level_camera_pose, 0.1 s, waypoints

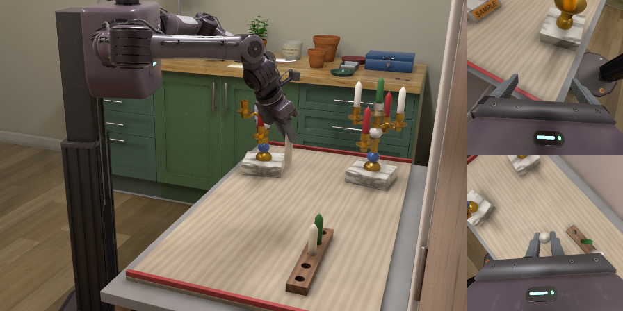R 155 457 1408, 42 87 27, 54 0 -84, 20. L 161 622 2053, 3 73 -69, -100 0 -4, 110. Base. Camera 729, 0 34 94, 100 -1 0
R539614602542587527554500416020 L540655763503573431400500496110 B500500500

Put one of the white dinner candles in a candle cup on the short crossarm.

R540610614543587525551500414012 L540655763503573431400501496110
